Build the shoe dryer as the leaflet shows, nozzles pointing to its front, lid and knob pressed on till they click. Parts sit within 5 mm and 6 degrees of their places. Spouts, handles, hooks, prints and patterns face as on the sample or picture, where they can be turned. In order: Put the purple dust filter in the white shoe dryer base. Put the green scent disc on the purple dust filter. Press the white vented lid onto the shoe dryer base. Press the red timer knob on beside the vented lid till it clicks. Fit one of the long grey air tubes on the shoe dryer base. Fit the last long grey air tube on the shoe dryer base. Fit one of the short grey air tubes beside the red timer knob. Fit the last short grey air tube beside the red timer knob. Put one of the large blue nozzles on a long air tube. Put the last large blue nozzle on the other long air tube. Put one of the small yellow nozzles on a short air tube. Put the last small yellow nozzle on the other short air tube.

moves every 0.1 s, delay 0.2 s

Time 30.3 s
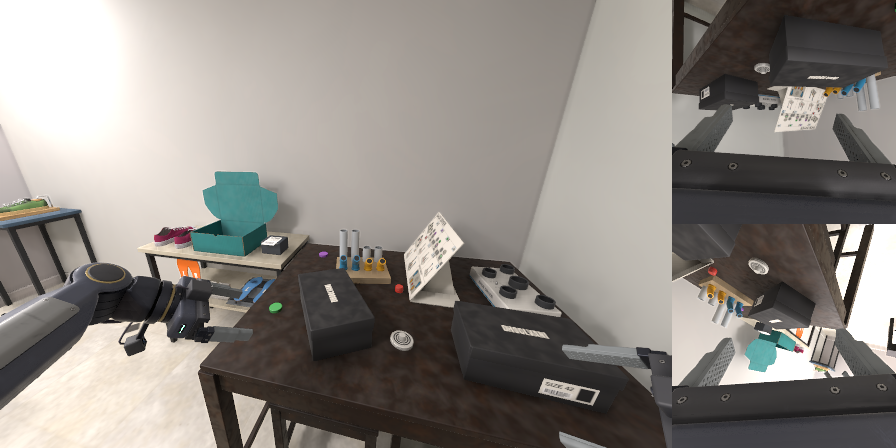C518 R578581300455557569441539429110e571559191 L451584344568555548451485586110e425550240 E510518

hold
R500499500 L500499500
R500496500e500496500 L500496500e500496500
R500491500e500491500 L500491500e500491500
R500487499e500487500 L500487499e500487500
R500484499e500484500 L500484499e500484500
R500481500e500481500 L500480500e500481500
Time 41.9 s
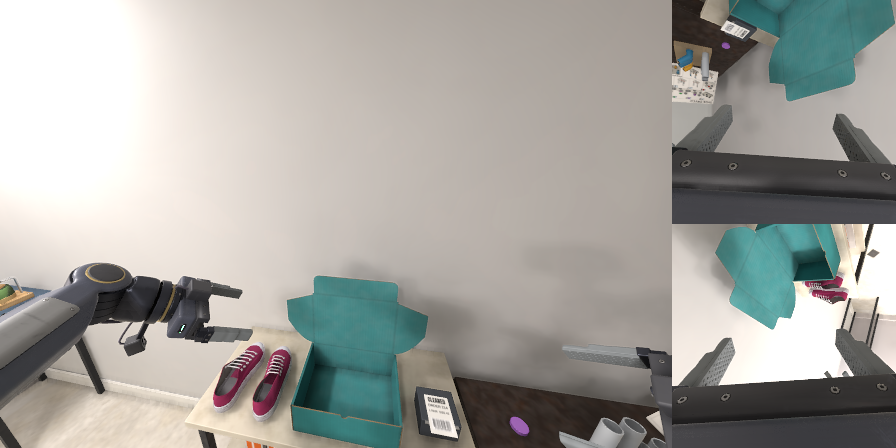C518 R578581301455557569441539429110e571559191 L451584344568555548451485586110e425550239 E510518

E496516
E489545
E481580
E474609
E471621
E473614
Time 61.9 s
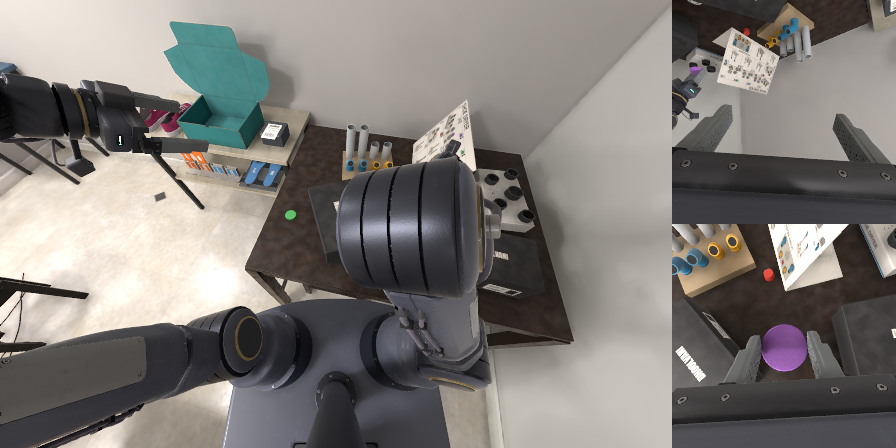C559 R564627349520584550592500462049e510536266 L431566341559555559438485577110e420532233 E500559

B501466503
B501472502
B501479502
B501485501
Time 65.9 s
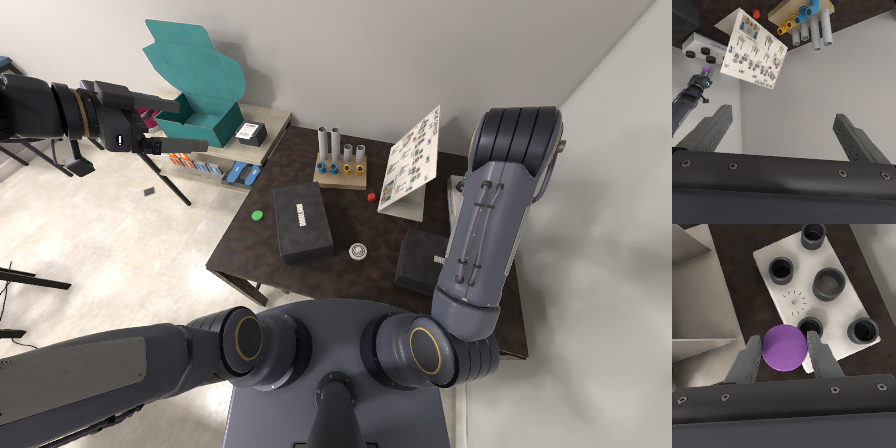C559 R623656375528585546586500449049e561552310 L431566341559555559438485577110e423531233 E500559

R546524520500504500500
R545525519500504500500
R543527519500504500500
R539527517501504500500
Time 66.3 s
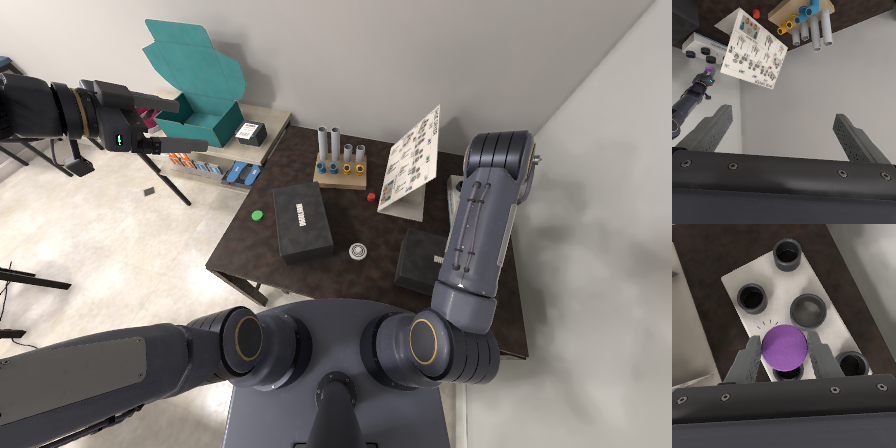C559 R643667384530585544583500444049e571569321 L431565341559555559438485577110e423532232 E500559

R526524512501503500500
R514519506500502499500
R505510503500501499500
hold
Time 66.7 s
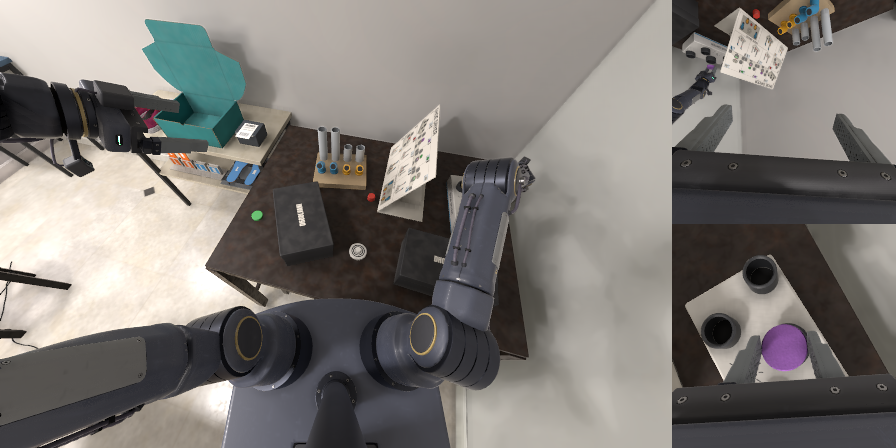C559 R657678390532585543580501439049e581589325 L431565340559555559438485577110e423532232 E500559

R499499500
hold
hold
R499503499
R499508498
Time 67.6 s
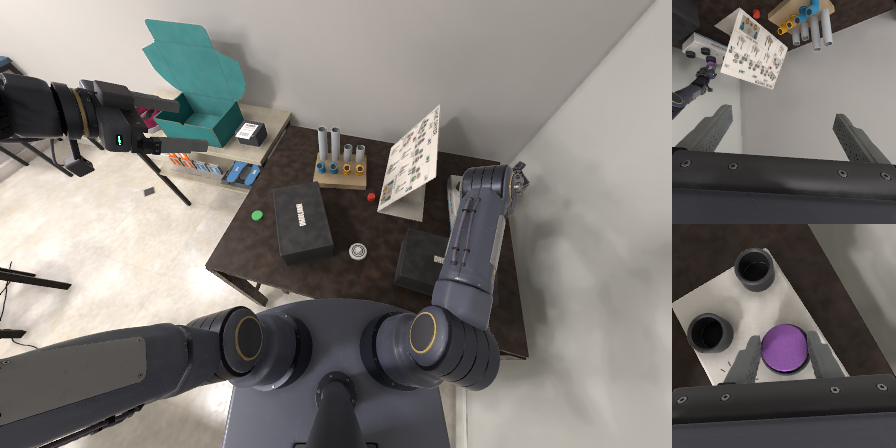C559 R658683390533585542579500439049e583594326 L431565341559555559438485577110e423532232 E500559

R500505499e498507502
hold
hold
hold
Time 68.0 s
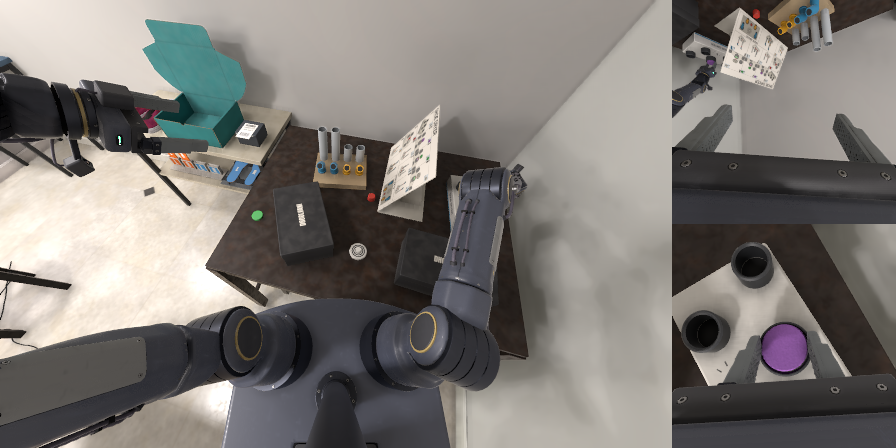C559 R658686390532585542579500439049e584597326 L431565341559555559438485577110e423532233 E500559

R500499499500500500513
hold
hold
hold
R501498498 L500501499500500500461
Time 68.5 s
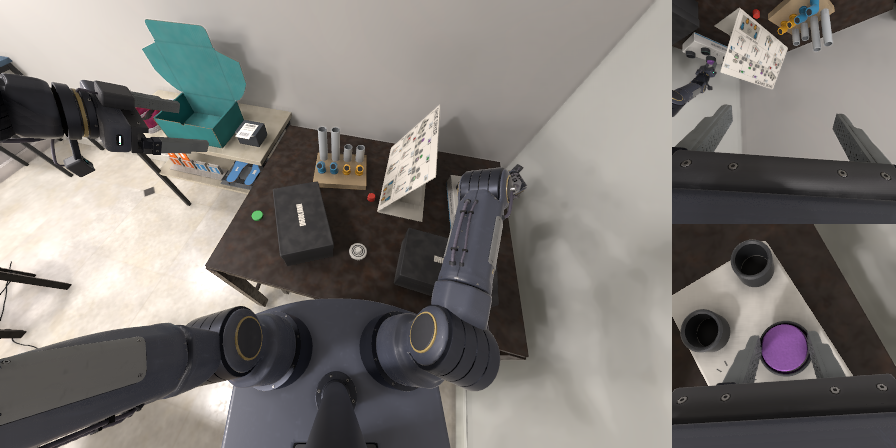C559 R658686390532585542580501439057e583597326 L431566341559555559438485577110e423532233 E500559

R499491497 L499509502501501502500
R495481495 L497520505503502505500
R486473491 L495534509504504509500
R477470487499499500500 L493544512505506513500
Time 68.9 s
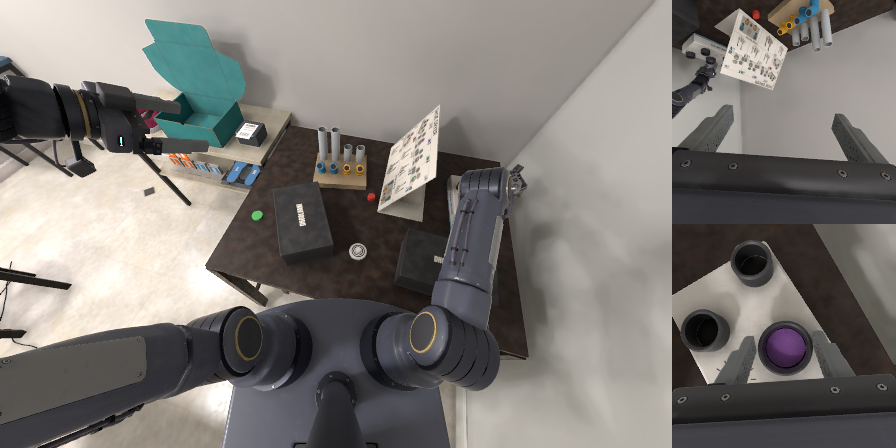C559 R658685390532585542579500439062e583596326 L431567341559555559438484577100e423531233 E500559

R467470483498499501500 L492550514506507516500
R460471481498499501500e469456492 L493553515507508517500
R455472479498499502500e467457490 L492554515507510519500
R456474480498499502500e468461487 L492552515507510519500
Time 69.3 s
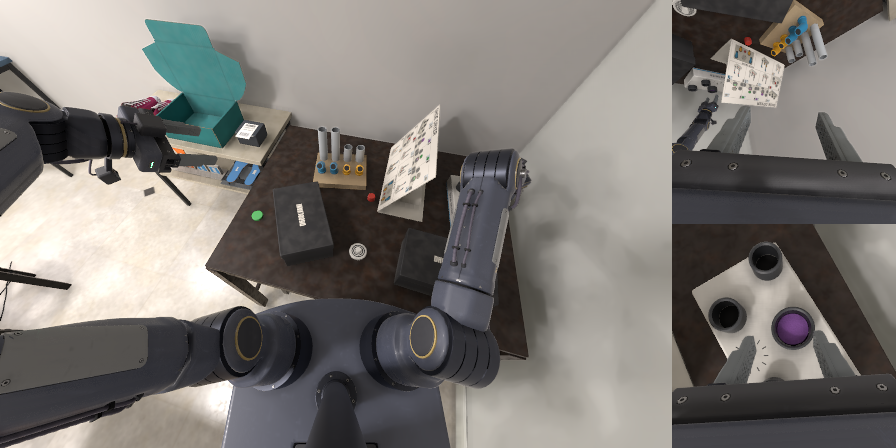C559 R649673385531585542580500440062e576580324 L429584346554561558448469580071e422531239 E500559

R456475480498498501500e468464485 L492551515507511520500
R455476480498498501500 L493552514507512521500
R454476479498499501500 L492552514506513522500
R455477480498499502500 L492551514505513522500
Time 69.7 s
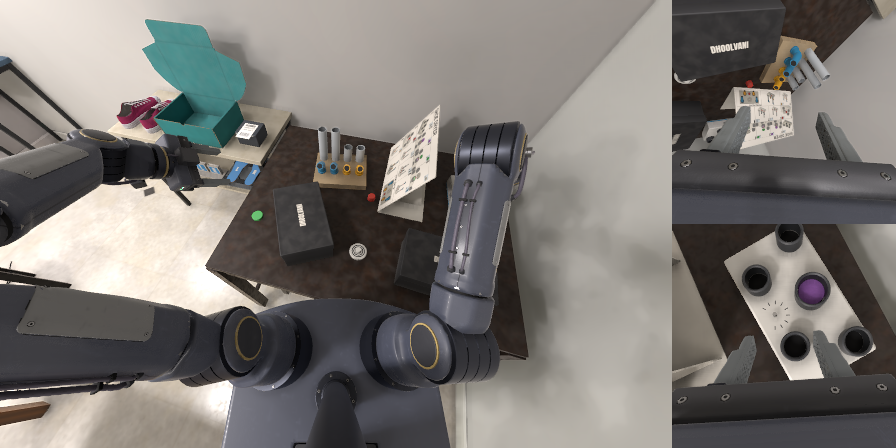C559 R631663377529587540581500442062e563563319 L426607353545568558472449582071e419531252 E500559

R455477480 L493552515505514522500
R455477480498499501500e460479477 L493552515504516523500
R454477480498499501500e457483476 L492552514503516523500
R455478480498498501500e458485474 L492551514503517523500
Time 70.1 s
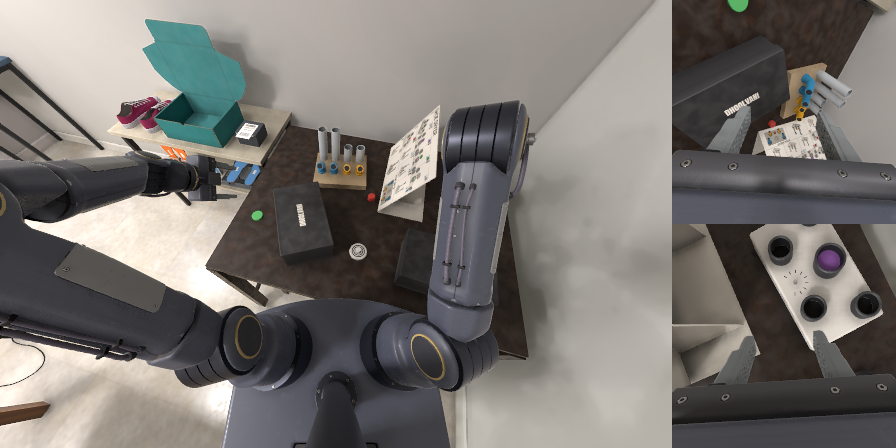C559 R614654370527588539582500443062e549550309 L423626359534575556502440580071e417534269 E500559

R455477479 L492552514502518523500
R456477480498499501500 L492551514501518523500
R455477480 L493551515500519524500
R456477481499499501500 L493550515499519524500
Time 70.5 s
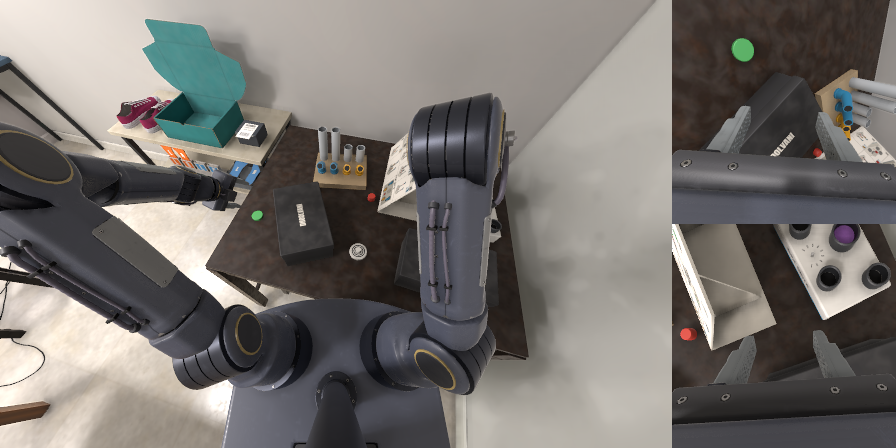C559 R592643360525589538584500445062e532542297 L419652367520583552545445570071e413543286 E500559

R457477481499499501500e458501463 L493551514497520524500
R461478482 L492550514496521524500
R470483486 L493548514495522523500
R479488490 L493545513494520521500
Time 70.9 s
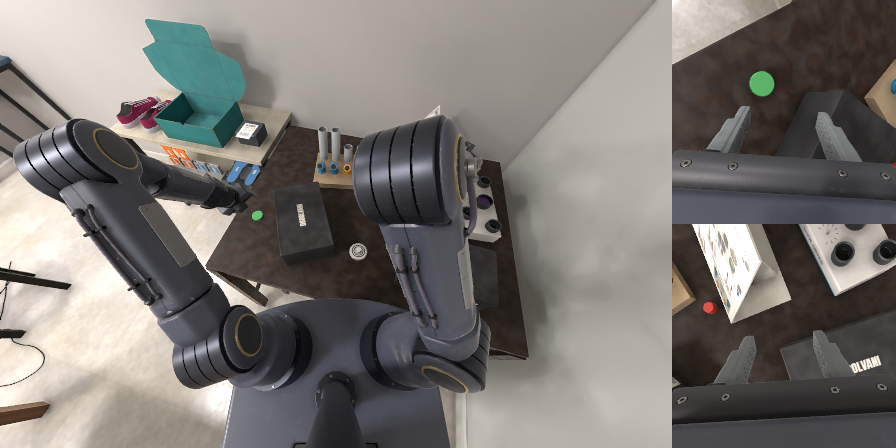C559 R574634352523590536584500446062e515540282 L416674373504588547578468553071e415555305 E500559

R490494495 L495535510496514516500
L498523507498508509500
L499510503499504504500
R501499499 L499503500
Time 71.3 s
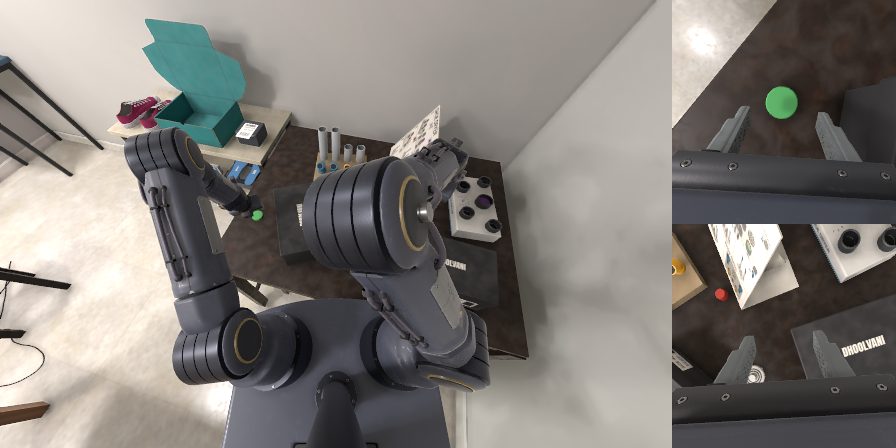C559 R564629348523590536584500446062e506541272 L413693379490591541595496530071e427569321 E500559

hold
hold
hold
hold
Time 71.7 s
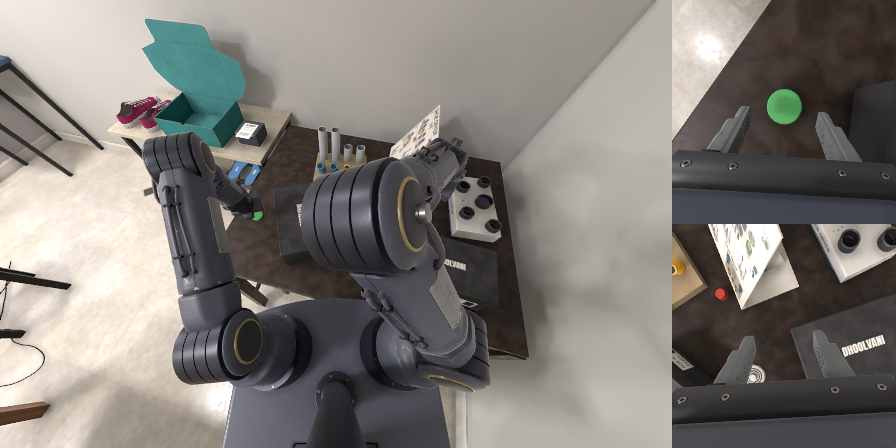C559 R564628348523591536584500446062e506541272 L413696380489591541596500526071e429572323 E500559

L501498499
L501497498
hold
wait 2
L500508504
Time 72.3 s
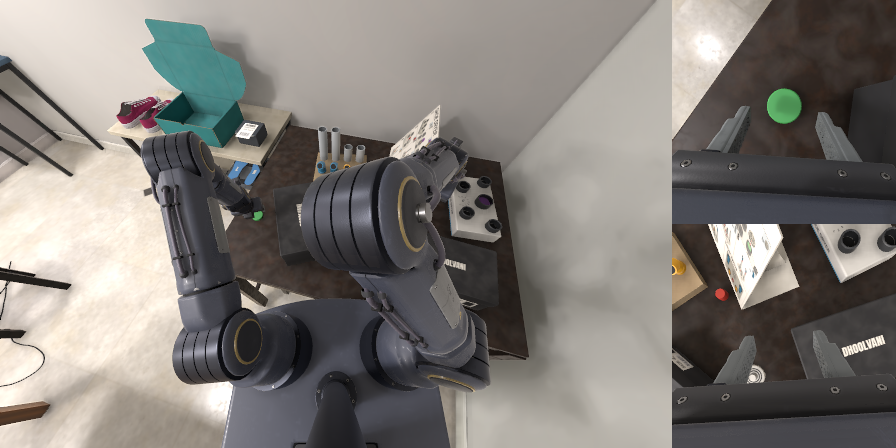C559 R564628348523591536584500446062e506541272 L413695380489591541596500526071e429571323 E500559

L499517509
L498523511
L498523509
L498519506
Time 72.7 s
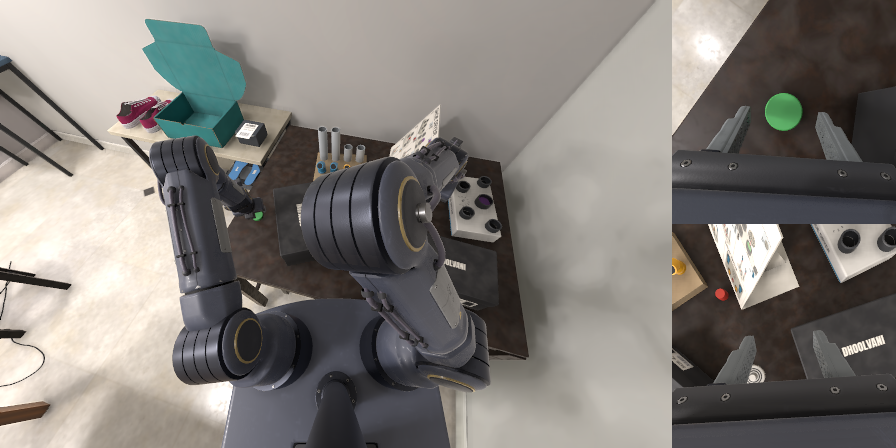C559 R564628348523591536584500446062e506541272 L412700382489591541596500526071e428575325 E500559

L499513504
L500506502
hold
hold
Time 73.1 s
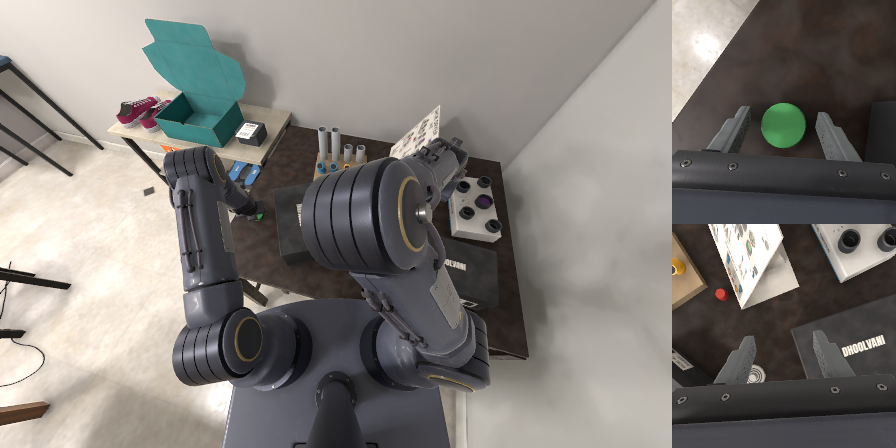C559 R564628348523591536584500446062e506541272 L412708385489591541596500526071e428584328 E500559

L501498499500499500475
hold
L501499499500500500500
hold
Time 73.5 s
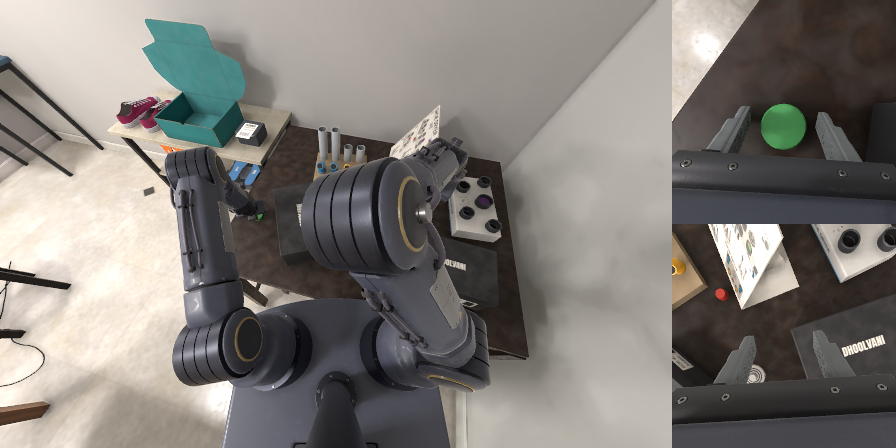C559 R564628348523591536584500446062e506541272 L412708385489591541596500527071e428584328 E500559

hold
hold
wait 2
R495509497500498500482 L501488498
R488520495499495500500 L502476496
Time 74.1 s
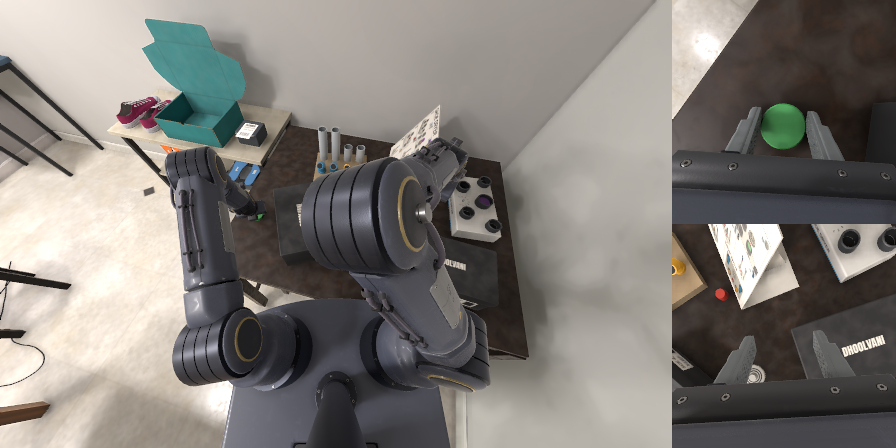C559 R564628348523591536584500446062e506541272 L412708385489591541596500527047e428584328 E500559

R481531492499491501500 L506463491
R475540489498488501500 L511454485
R471544487498485501500 L515450481
R470545487499483501500 L515451478
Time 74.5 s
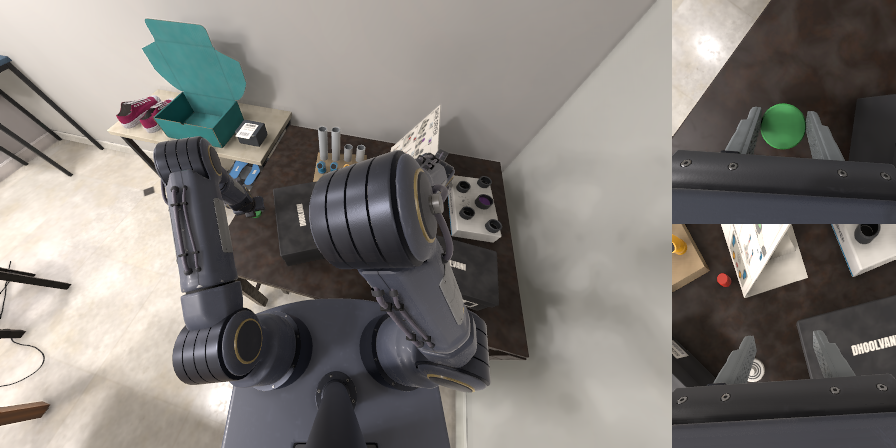C559 R558638346519591537589500454056e508540272 L413697383489591541596500527047e430576325 E500559

R474539489499485501500e536492524 L514459480
R479532491499487501500e537496526 L512466483
R480529491499488501500e549498531 L511470485
R481528491500488501500e561502535 L511469484
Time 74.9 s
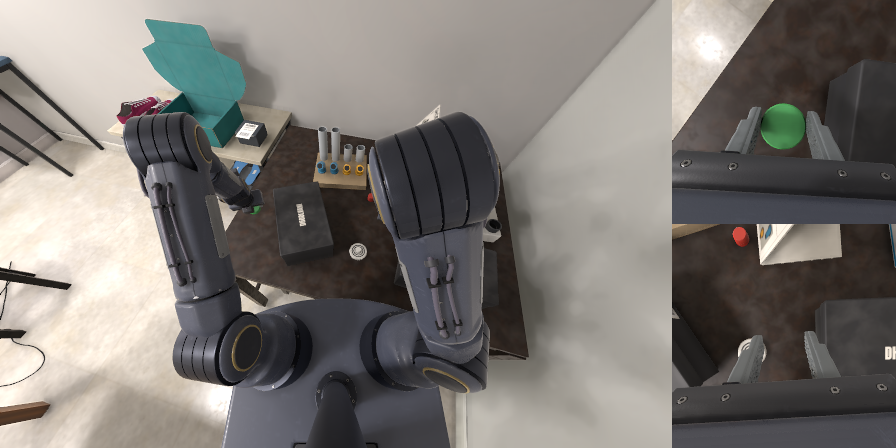C559 R546656342510592538597499475044e520537280 L419678375489591541596500527047e436558316 E500559

R482525492501487501500e554509536 L512469484
R481525494501487501500e538517535 L511470484
R477530493501486501500e529526540 L512465482
R474537491501483500500e522536546 L514458478
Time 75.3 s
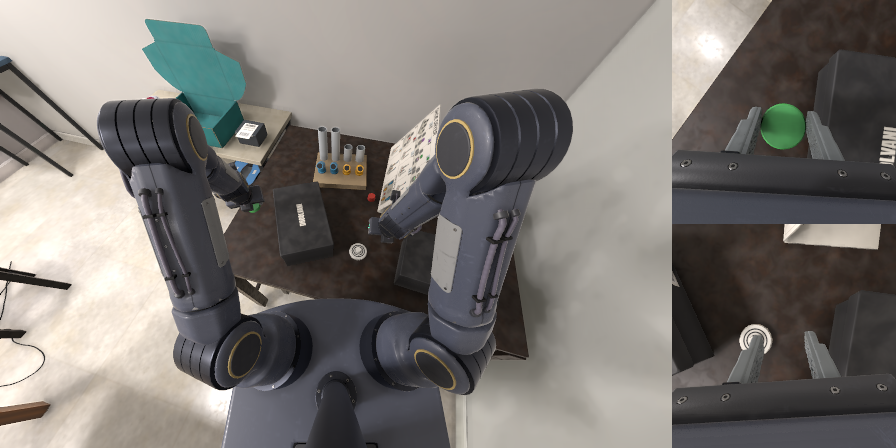C559 R538668339503592539600500492044e541538293 L423666368489591541596500527047e442547306 E500559

R474540491501481501500e515542547 L517453475
R475540493502481501500e508546543 L518452475
R480535496502485501500 L517453476
R487527499501490501500 L516454477
